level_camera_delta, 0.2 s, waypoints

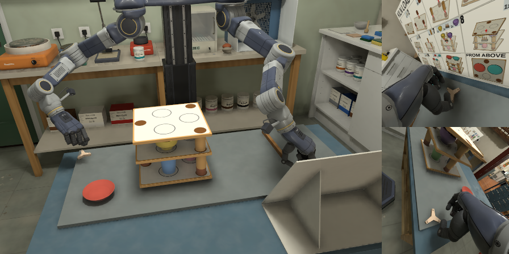R -443 582 941, 0 100 0, 86 0 -50, 16, tips 17 26 106, 18 69 107, 6 44 74, -10 41 66, -21 39 59. L 319 582 758, 0 100 0, -85 0 53, 16, tips 17 -26 106, 17 -69 108, 6 -43 74, -10 -40 66, -21 -39 59. Base. Camera 649, -2 48 88, 100 3 0

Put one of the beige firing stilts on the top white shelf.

R500508501500500500501t500500500i500500500m500500501r500500500l501499500 L500509499500500500501t500500500i500500500m500500500r500500500l500500500 B500500500
